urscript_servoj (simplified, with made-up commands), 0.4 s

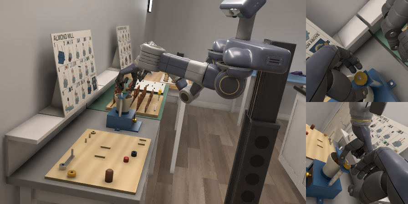R joints 58 48 -28 84 98 -102 -58, 471 -282 216, 22 48 -85, 31 79 53, 20, tips 15 30 124, 21 64 125, 4 64 125, -12 65 122, -28 67 109. L joints -14 97 -94 67 62 -79 77, 517 -173 180, 0 0 -100, -99 14 0, 36, tips 15 -21 124, 24 -73 126, 6 -73 125, -10 -40 66, -21 -39 59. Torso joints 589. Base. Camera 272 1210 549, 7 -95 -29, -99 -11 13
right: servoj([1.0104, 0.8336, -0.4868, 1.4717, 1.7081, -1.7857, -1.0120])
right: rq_move(203)
right: set_thumb([0.015, 0.030, 0.124])
right: set_index([0.021, 0.064, 0.125])
right: set_middle([0.004, 0.064, 0.125])
right: set_ring([-0.012, 0.065, 0.122])
right: set_little([-0.028, 0.067, 0.109])
left: servoj([-0.2428, 1.6945, -1.6470, 1.1702, 1.0869, -1.3709, 1.3359])
left: rq_move(159)
left: set_thumb([0.015, -0.021, 0.124])
left: set_index([0.024, -0.073, 0.126])
left: set_middle([0.006, -0.073, 0.125])
left: set_ring([-0.010, -0.040, 0.066])
left: set_little([-0.021, -0.039, 0.059])
set_torso([0.589])
set_base([0.000, 0.000, 0.0000])

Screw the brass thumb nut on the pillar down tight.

right: set_thumb([0.015, 0.029, 0.124])
right: set_middle([0.004, 0.065, 0.125])
left: servoj([-0.2437, 1.6940, -1.6471, 1.1697, 1.0876, -1.3702, 1.3332])
left: rq_move(194)
left: set_thumb([0.015, -0.028, 0.124])
left: set_index([0.024, -0.063, 0.126])
left: set_middle([0.006, -0.065, 0.125])
left: set_ring([-0.010, -0.040, 0.065])
set_base([0.000, 0.000, 0.0001])
